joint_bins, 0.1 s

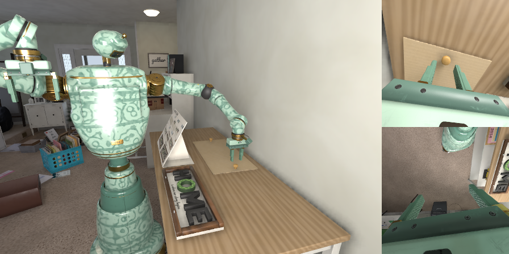R joints 127 58 -84 123 -110 137 -161, 330 -245 459, 0 -1 -100, 0 100 -1, 110. L joints 54 80 -78 76 -110 71 -35, 363 599 67, -1 1 -100, -17 -99 -1, 42. Torso joints 368. Base. Camera 1157 -35 548, -87 39 -29, 41 91 -1

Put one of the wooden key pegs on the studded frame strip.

128 128 128 128 128 128 128 255 125 124 127 123 130 124 128 98 128 128 128 128
